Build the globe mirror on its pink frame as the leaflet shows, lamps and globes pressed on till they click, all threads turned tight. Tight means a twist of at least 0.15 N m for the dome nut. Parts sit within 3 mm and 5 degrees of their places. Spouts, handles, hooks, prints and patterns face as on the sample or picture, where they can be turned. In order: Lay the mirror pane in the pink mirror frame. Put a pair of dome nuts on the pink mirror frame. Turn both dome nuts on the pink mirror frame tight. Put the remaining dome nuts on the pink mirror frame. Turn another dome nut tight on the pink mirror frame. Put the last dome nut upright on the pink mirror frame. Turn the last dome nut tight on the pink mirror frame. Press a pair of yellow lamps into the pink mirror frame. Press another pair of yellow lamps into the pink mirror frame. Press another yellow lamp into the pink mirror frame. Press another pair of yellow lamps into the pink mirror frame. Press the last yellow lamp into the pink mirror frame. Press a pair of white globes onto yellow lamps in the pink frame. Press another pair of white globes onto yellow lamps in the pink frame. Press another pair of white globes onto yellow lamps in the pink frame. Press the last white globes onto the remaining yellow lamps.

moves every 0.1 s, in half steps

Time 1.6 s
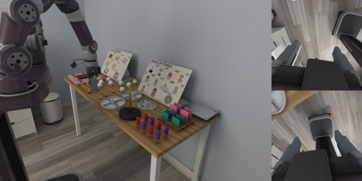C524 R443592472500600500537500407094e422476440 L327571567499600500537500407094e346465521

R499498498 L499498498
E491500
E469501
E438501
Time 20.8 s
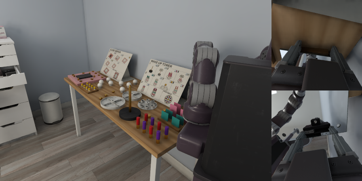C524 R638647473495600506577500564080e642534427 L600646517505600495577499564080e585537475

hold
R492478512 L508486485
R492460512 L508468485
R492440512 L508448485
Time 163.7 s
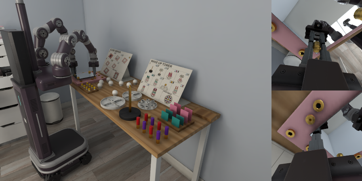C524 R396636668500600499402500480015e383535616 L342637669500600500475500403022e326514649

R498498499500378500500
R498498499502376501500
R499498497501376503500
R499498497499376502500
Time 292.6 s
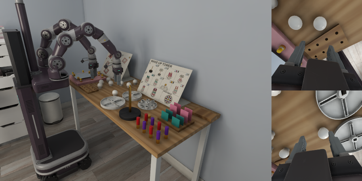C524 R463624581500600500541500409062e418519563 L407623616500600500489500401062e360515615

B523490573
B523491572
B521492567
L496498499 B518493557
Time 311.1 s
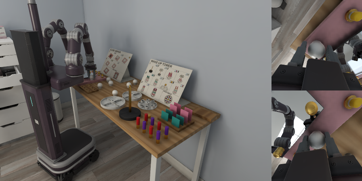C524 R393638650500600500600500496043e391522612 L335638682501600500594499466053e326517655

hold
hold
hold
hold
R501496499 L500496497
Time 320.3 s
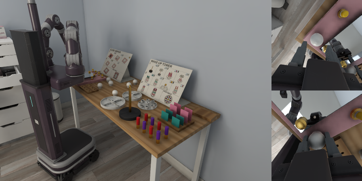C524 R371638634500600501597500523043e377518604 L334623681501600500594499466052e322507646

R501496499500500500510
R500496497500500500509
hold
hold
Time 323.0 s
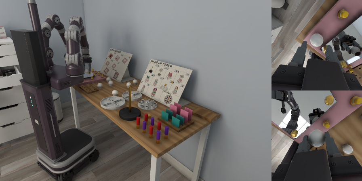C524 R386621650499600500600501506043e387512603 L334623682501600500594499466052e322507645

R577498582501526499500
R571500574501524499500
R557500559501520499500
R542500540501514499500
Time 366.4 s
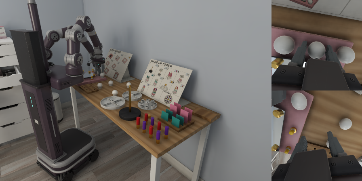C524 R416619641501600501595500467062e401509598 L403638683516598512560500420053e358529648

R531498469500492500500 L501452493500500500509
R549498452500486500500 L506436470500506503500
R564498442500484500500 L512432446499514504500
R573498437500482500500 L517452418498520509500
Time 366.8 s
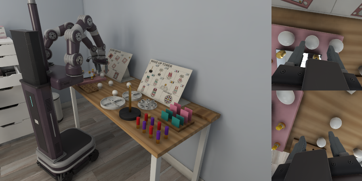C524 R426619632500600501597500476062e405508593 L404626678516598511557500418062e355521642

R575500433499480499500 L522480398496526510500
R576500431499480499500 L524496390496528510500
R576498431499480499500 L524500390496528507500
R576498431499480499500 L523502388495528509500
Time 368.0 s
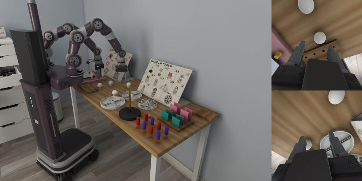C524 R471625593499600501598501518062e431513576 L419626615500600501504501400062e367522612

R507540493 L501534484
R500522500499498499500 L497522494
hold
R497498500
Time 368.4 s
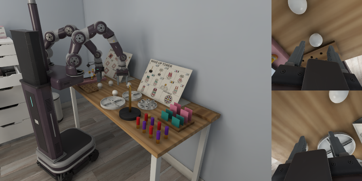C524 R472631592499600500598500520062e434517577 L419631613499600500503500400062e369525611

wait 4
L497498500
hold
hold
R500476503500506500500 L496500502
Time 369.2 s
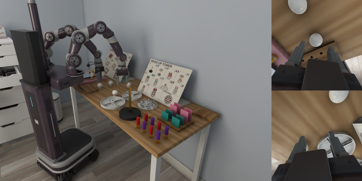C524 R472631592500600500598500520062e434517577 L419631613499600500503500400062e369525611

R503458511500516500500 L496500504500500497500
R507462525500536500500 L496500504
R516476539500556500500
R522490550500568500500
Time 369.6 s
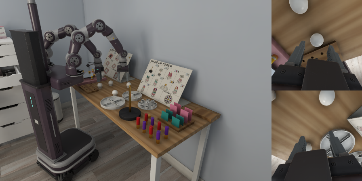C524 R474625597500600500600500496062e432515579 L419631614501600500503500400062e369525612

R524496557500572500500 L497498500
R523498558500572500500 L497498500
R524496560501572499500
R524498557501572499500
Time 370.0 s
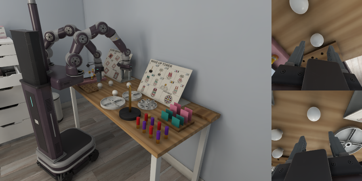C524 R479624607500600500588500452062e435519585 L419631614500600500503500400062e369525612

R522500556501568499500
R518510543500556500500
R511518532500540500500
R506528517501522499500
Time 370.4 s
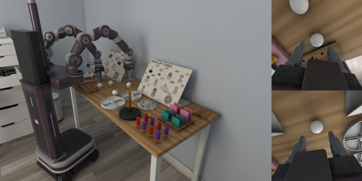C524 R484626618499600499558500419062e438525591 L419631614501600500503500400062e369525612

R502530507
R499520501
hold
hold
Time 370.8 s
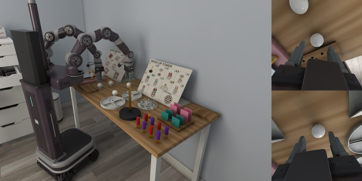C524 R485631620500600500553500415062e440528592 L419631614500600500503500400062e369525612

hold
hold
hold
R497496500
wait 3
R498514496 L497516500
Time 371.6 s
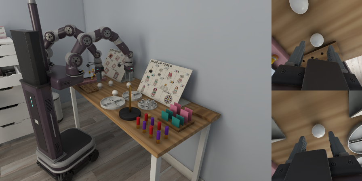C524 R485631620500600500553500415062e440527592 L419631614501600500503500400062e369525612

R500532492 L499534499
R500546492 L499546499
R500548494 L499548499
R498540496 L497540500
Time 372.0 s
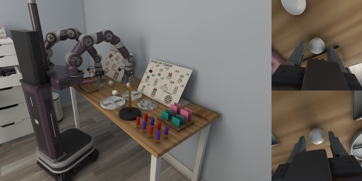C524 R485641618500600500553500415062e443533593 L419641614500600500503500400062e372531612

R499526499 L497526500
R496512499 L497514500
R497502500
hold
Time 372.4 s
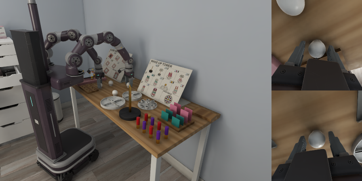C524 R485644618500600500553500415062e444535594 L419644614500600500503500400062e374533612

R499498499500500500460 L497498500500500500460
R499498499500500500460 L497498500500500500460
R497498500500500500460 L499498499500500500460
R497496500500500500490 L499498499500500500490
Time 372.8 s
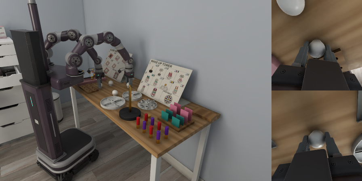C524 R485644618500600500553500415043e444535594 L419644614500600500503500400043e374533612

R497496500500500500490 L499498499500500500490
R499498499500500500490 L497498500500500500490
hold
hold
hold
R497496500
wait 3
R499476499 L499474499
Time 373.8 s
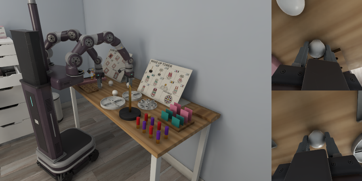C524 R485644618500600500553500415043e444535594 L419644614500600500503500400043e374533612

R497450500 L497446500
R493420502 L493416502
R486404504 L488400510
R465404509500492500500 L475402531500492500500
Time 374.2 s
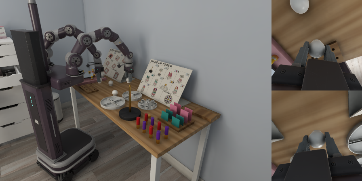C524 R484630618500600500553500415043e439526591 L418629615501600500503500400043e367523612

R441416517500484500500 L459418554500482500500
R419444527499476501500 L446448575499472501500
R402468533499470501500 L435474587500466503500
R394488536499468501500 L431492594501464501500
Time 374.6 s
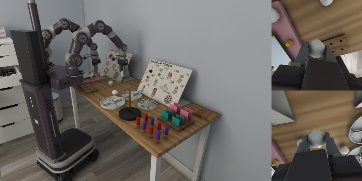C524 R472618623501600500564500423043e427515591 L410617627501600499517499401043e357513619

R393496535501468501500 L430498595501466501500
R393500535501468501500 L430498595501468501500
R394498533499468501500 L429500593501468501500
R391498534499468501500 L431500594501466501500
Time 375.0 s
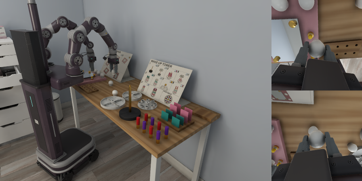C524 R448617631501600500581499441043e415510593 L394617648501600499543499410043e349510628

R391500534500468503500 L430500595501466501500
R393500535501468501500 L430500595501466501500
R393500535501468501500 L431500594501466501500
R393500535500470503500 L431498594501468501500
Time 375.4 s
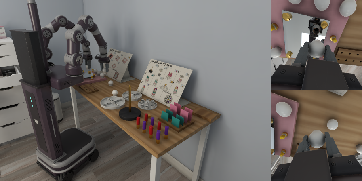C524 R426617639501600500592499461043e404509596 L379617668501600499564499423043e342509637

R393498535500470503500 L431498594501468501500
R394498533500468503500 L431500594501466501500
R397500533501468501500 L432502592501468501500
R404502532501470501500 L438502587503470503500
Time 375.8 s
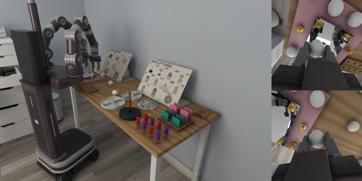C524 R404617646501600500598499483043e394509599 L365617687501600499580498440043e336511647

R419506527501476501500 L446504575503472503500
R447518517499484501500 L463516550503482500500
R474526508 L481528524503492500500
R492520500501498501500 L495522506
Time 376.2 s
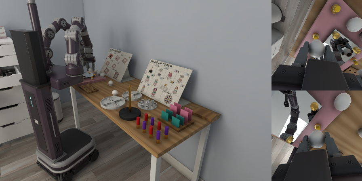C524 R392620651501600499600499495043e389512604 L357621698501600500587499451043e333515654

hold
R500500497 L500498497500500500500
hold
hold
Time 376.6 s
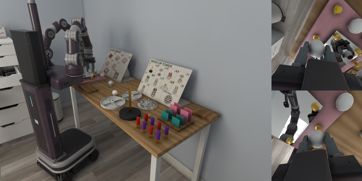C524 R392621651500600500600500495043e389512604 L357622698500600500587499451043e333515655

hold
hold
R501498496
L501496496
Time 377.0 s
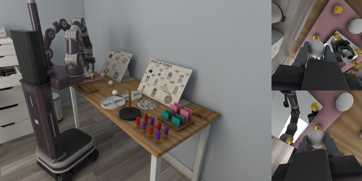C524 R392621651500600500600500495043e389512604 L357622698500600500587499451043e333515655

hold
R501500499
hold
hold
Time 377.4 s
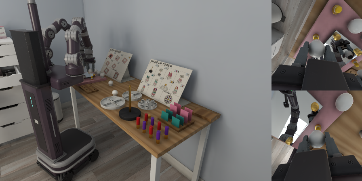C524 R392622651500600500600500495043e389512604 L357622698500600500587499451043e333515654

R504514496 L499516499
R507534495 L497536497
R508550497 L497550497
R507552498 L499552499
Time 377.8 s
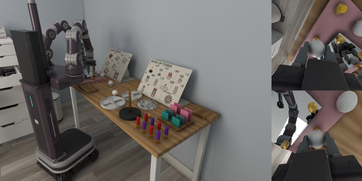C524 R394630650500600500600500495043e390516607 L357630698500600499587499451043e335519657

R503542497 L499542499
R500530497 L498530496
R500520497 L500520497
R500516497 L501514499
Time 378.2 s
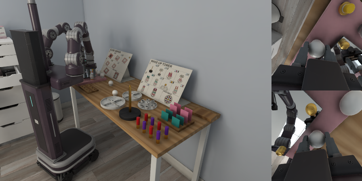C524 R394635651500600501600500495043e390520611 L357636698501600500587499451043e336523660

L501508499
R500512494
hold
hold
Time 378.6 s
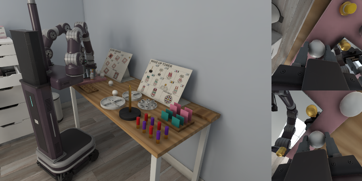C524 R394636651500600501600500495043e390520611 L357637698500600500587499451043e337524661

R501504490
R500500492
R498498493
R497496494
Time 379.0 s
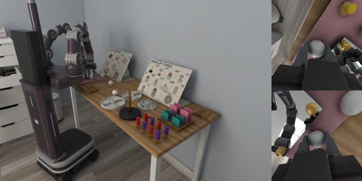C524 R394636650500600501600500495043e390520611 L357637698500600500587499451043e337524661

R497502494
R498508496
hold
hold
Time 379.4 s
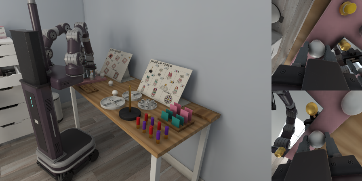C524 R393637650501600501600499495043e390521612 L357637698500600500587500451043e337524661

hold
L501502499
L501506499
L501512499
L500516500
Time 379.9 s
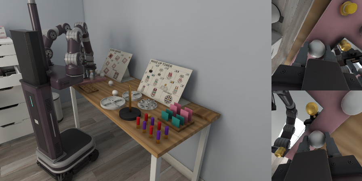C524 R393637650501600501600499495043e390521612 L357638698500600500587500451043e337524661

R500500497 L500518500
L500520500
L500522500
hold
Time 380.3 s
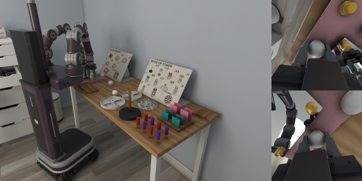C524 R393637650501600501600499495043e390521612 L357638698501600500587499450043e337525661

hold
hold
R499504499
R499508499
R499512499
